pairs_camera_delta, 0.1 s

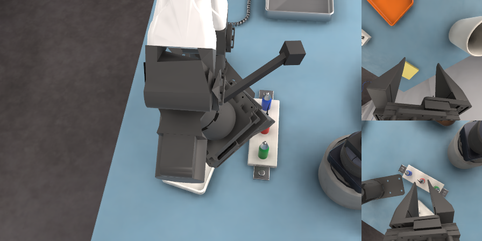R 123 -8 667, 49 25 83, 51 69 -51, 28. L 63 418 333, 11 55 83, 52 68 -52, 75. Camera 1470, -7 -55 -83

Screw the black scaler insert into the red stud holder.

R: position x=+2 y=+2 z=-1 rotation rx=-1.4 ry=-11.7 rz=-17.8 | L: position x=+0 y=+0 z=+0 rotation rx=+0.0 ry=+0.0 rz=+0.1
